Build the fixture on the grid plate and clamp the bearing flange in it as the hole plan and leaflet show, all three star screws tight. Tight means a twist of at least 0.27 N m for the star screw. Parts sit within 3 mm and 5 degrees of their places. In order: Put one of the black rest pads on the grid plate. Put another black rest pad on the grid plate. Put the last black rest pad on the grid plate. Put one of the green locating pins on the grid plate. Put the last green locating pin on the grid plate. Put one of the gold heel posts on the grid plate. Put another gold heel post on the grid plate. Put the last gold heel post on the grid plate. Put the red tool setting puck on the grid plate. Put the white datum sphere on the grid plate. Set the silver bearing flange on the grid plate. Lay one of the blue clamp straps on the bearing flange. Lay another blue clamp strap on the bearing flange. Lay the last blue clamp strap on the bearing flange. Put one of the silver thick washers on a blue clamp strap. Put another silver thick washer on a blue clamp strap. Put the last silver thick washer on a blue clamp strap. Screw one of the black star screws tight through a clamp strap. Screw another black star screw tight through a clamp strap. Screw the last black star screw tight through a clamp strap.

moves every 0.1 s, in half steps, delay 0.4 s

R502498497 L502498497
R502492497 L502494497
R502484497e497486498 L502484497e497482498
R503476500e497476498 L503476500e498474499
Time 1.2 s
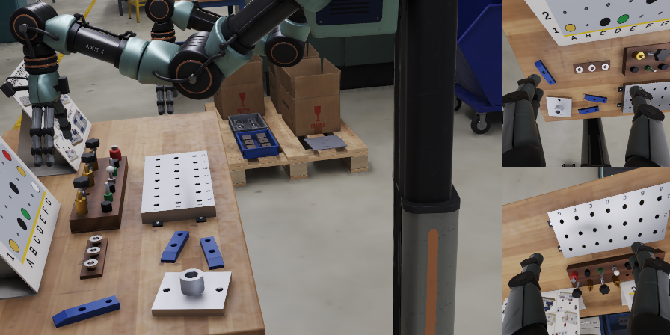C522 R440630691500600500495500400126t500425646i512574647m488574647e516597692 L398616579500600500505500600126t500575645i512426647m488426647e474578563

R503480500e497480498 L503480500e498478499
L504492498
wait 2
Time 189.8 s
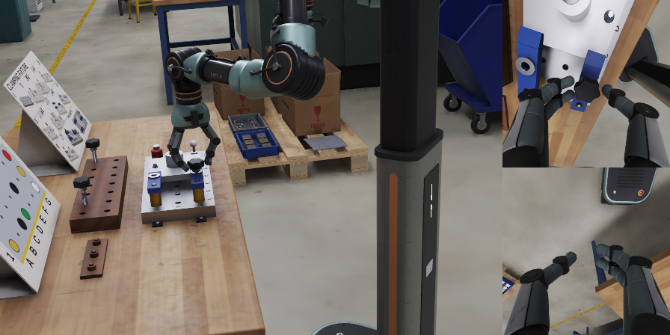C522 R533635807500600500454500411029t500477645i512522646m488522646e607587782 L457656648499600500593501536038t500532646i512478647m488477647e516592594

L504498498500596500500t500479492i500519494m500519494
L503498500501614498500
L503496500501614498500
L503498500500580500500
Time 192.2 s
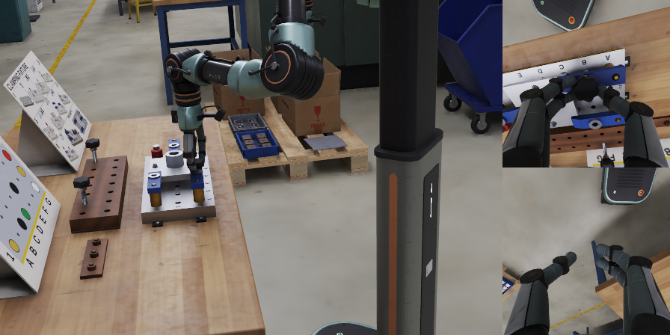C522 R533635807500600500454500411029t500477645i512522646m488522646e607587782 L456657648500600500475501403026t500522644i512477646m488481646e515592594

Lt500484494i500516495m500510496
Lt500495499i500505499m500504499
Lt500501500i500499500m500499500
Lt500502500i500498500m500498500
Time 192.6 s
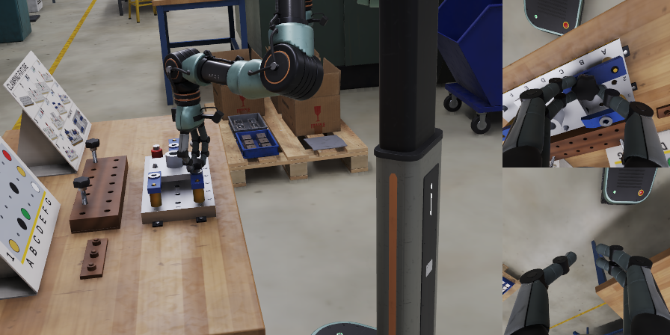C522 R533635807500600500454500411029t500477645i512522646m488522646e608587782 L456656648500600501464501407028t500523644i512476647m488480646e515592594

L509498495t500503500i500497500m500497500
L508494496t500504500i500497500m500496500
L507476495t500509501i500493500m500488500
L498454496500496500500m500488500
L469444493500474500500m500491500
L441448491500448500500t500502500m500497500
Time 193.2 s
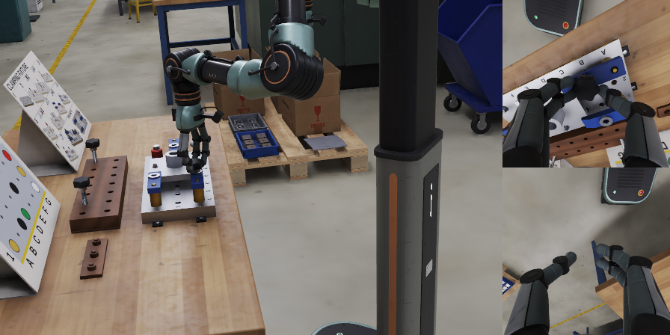C522 R533635807500600500454500411029t500477645i512522646m488522646e608587782 L457656648501600501463501407036t500527645i512473647m488475647e515592594

L420462487501430498500m500501500
L412476486501420498500
L410488487500418500500
L410492487500416500500
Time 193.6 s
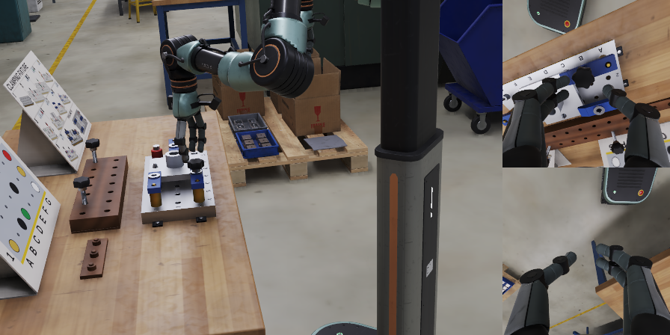C522 R533635807500600500454500411029t500477645i512522646m488522646e607587781 L451646647500600500481500402050t500534645i512468647m488466647e505587588

L413496487500416500500
L412500486499416502500
L412506486499418502500
L412508486499420502500
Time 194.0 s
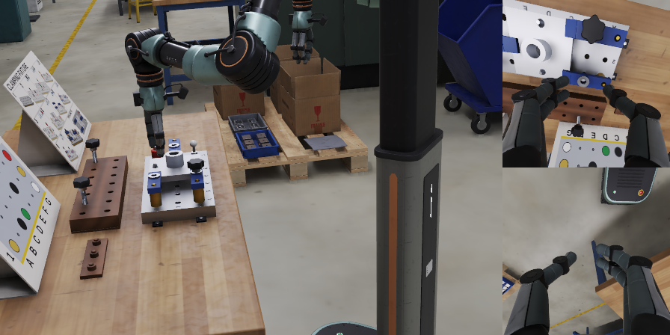C522 R533635807500600500454500411029t500477645i512522646m488522646e607587782 L430643644501600501545500411050t500534645i512467647m488467647e491585590

L412512486500418503500
L413518487500420503500
L420524487499424502500
L429530489499432502500
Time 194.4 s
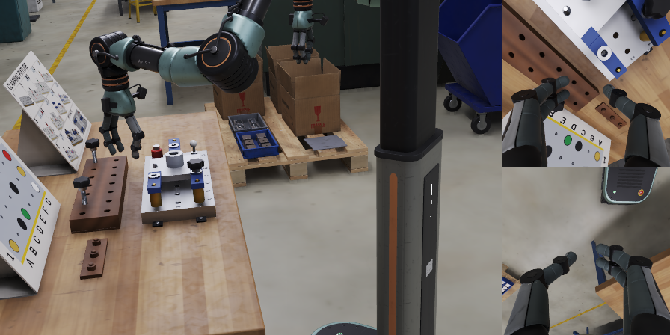C522 R533635807500600500454500411029t500477645i512522646m488522646e607587782 L413644641501600501584500445050t500534645i512467647m488467647e481586600

L448542492499450502500
L471550495500472503500
L490546497500488503500
L500532497
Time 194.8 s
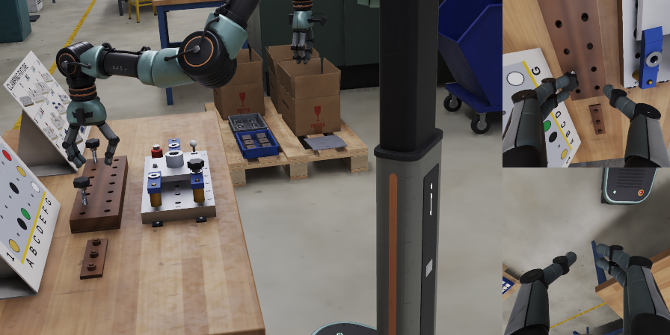C522 R533635807500600500454500411029t500477645i512522646m488522646e608587782 L396649639501600501600499498050t500534645i512467647m488467647e471586612

L503516500499500502500
hold
hold
L501498498
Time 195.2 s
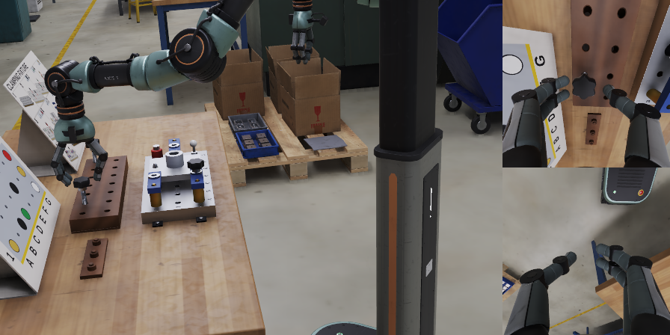C522 R533635807500600500454500411029t500477645i512522646m488522646e608587782 L392659638500600501599500511050t500534645i512467647m488467647e468586618

Lt500496500i500504500m500504500
L501498498t500488500i500512500m500512500
L500496497i500512500m500512500
Lt500492500i500507500m500508500
Lt500497499i500503499m500503499
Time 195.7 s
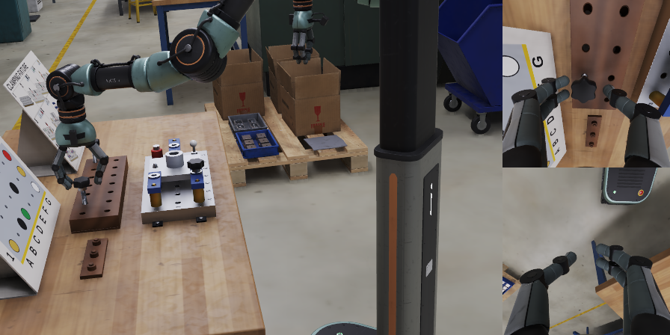C522 R533635807500600500454500411029t500477645i512522646m488522646e608587782 L392659639500600501599500511050t500534645i512467647m488467647e468586619

Lt500493497i500505498m500505498
Lt500489496i500508497m500507497
Lm500507498
Lt500489497i500508498m500508498
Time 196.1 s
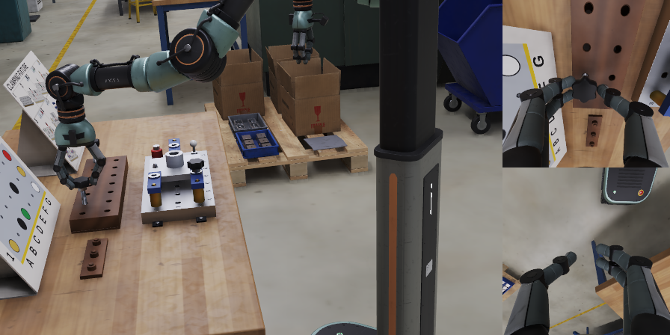C522 R533635807500600500454500411029t500477645i512522646m488522646e608587782 L391659638500600501599500511032t500525646i512476647m488476647e468586619

hold
L503492500
L503474500t500490497
L503450500
L501422498500498500500
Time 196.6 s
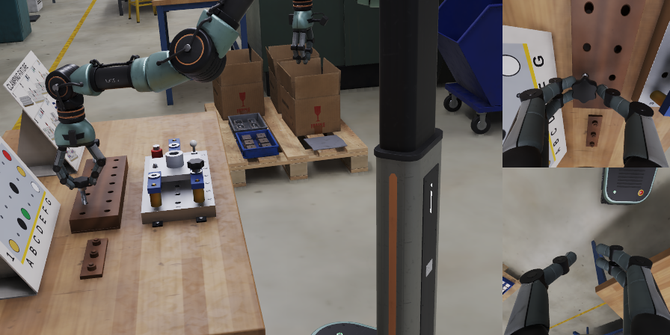C522 R533635807500600500454500411029t500477645i512522646m488522646e608587782 L391659638500600500599500511030t500524645i512477646m488477646e468586619

L503404500500490500500
L507424495500464500500
L512458492500436500500
L515482491500426500500
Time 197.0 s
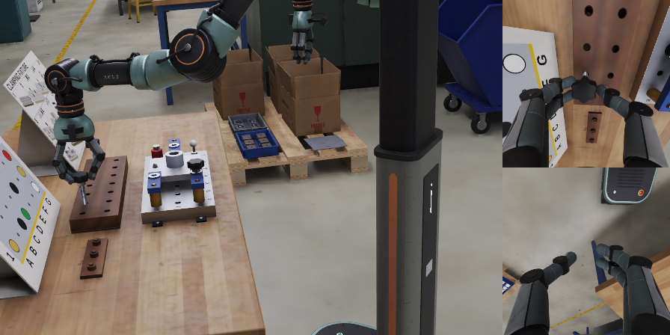C522 R533635807500600500454500411029t500477645i512522646m488522646e608587782 L391653638500600500599500511030t500523645i512477646m488476646e468585615

L513490493500430500500
L509496495501448498500
L507498495500464500500
L504496498500482500500
